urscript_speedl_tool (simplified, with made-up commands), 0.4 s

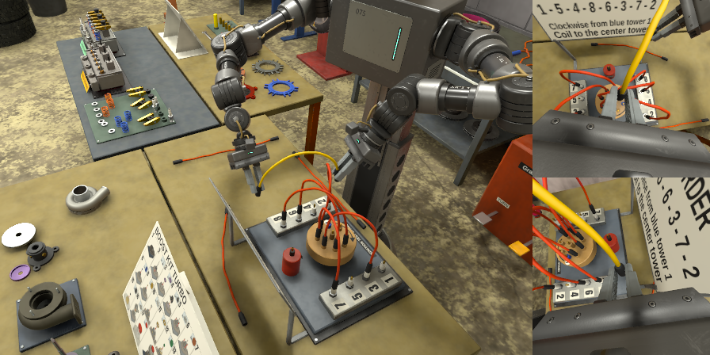R -13 811 838, 28 78 -56, -86 -5 -50, 15. L 209 718 802, -56 82 -15, -16 7 98, 15. Base. Camera 1876, 1 68 74, 100 -2 0

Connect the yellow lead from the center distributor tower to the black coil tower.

right: speedl(in_tool([0.094, -0.004, 0.129, -0.10, 0.09, 0.19]), a=5)
right: rq_move(254)
left: speedl(in_tool([-0.187, -0.036, 0.037, 0.13, 0.16, -0.21]), a=5)
left: rq_move(255)
set_base([0.000, 0.000, 0.000])
